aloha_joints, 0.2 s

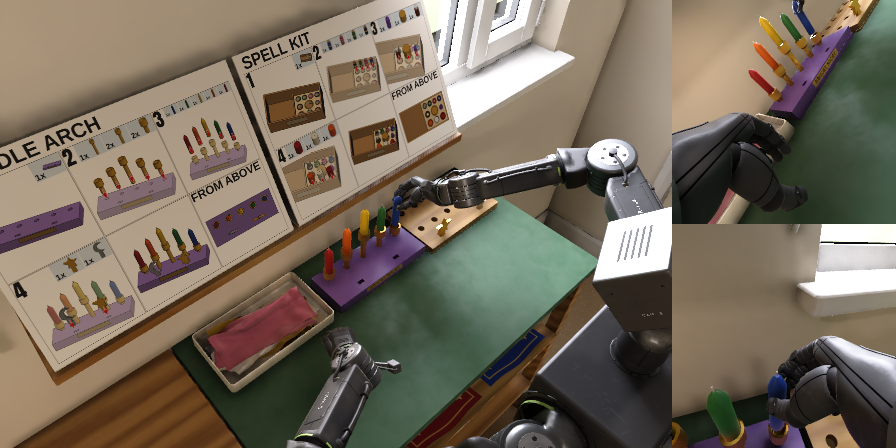R joints 103 43 -115 97 43 -45 131, 664 -164 145, 39 51 -77, 81 -59 2, 14, tips 13 27 104, 20 54 105, 5 53 105, -8 36 47, -18 35 43. L joints 102 68 -122 130 36 -39 62, 467 187 69, 15 -8 -99, -88 45 -17, 38, tips 13 -14 105, 18 -64 105, 3 -64 105, -10 -65 102, -23 -67 92. Torso joints 654. Base. Camera 19 597 1091, 53 -45 -72, -65 -76 0
[1.779, 1.185, -2.132, 2.274, 0.635, -0.673, 1.083, 0.47, 0.013, -0.014, 0.105, 0.018, -0.064, 0.105, 0.003, -0.064, 0.105, -0.010, -0.065, 0.102, -0.023, -0.067, 0.092, 1.793, 0.755, -2.011, 1.688, 0.749, -0.789, 2.279, 0.17, 0.013, 0.027, 0.104, 0.020, 0.054, 0.105, 0.005, 0.053, 0.105, -0.008, 0.036, 0.047, -0.018, 0.035, 0.043, 0.654, 0.000, 0.000, 0.000]

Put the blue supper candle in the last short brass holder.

[1.779, 1.185, -2.132, 2.274, 0.635, -0.673, 1.083, 0.47, 0.013, -0.014, 0.105, 0.018, -0.064, 0.105, 0.003, -0.065, 0.105, -0.010, -0.064, 0.102, -0.023, -0.067, 0.092, 1.797, 0.739, -2.019, 1.679, 0.764, -0.805, 2.260, 0.00, 0.014, 0.039, 0.100, 0.019, 0.049, 0.103, 0.005, 0.047, 0.103, -0.008, 0.036, 0.047, -0.018, 0.035, 0.043, 0.654, 0.000, 0.000, 0.000]
